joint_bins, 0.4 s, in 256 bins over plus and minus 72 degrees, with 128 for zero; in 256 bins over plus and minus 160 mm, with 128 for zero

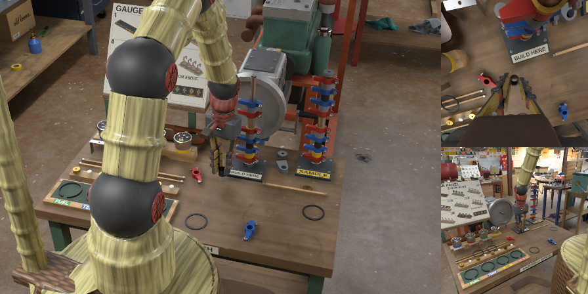R joints -5 25 35 89 0 30 12, 594 46 843, 1 0 -100, -13 -99 0, 21. Torso joints 251. Camera -550 -412 1806, 75 31 -59, 39 -92 2

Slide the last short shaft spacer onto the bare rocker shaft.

132 114 120 132 128 146 161 23 128
